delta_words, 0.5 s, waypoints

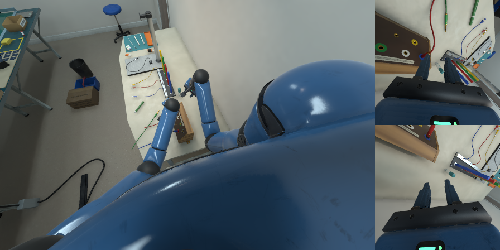R 9 632 545, -24 90 36, -77 -41 50, 36. L -124 694 467, -22 84 50, -61 -52 60, 36. Camera 1685, 0 90 44, 100 0 0

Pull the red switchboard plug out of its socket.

R right 34 down 10 near 15 tipnear 14 cw 51 tipleft 22 L right 35 down 25 near 3 tipnear 11 cw 30 tipleft 26
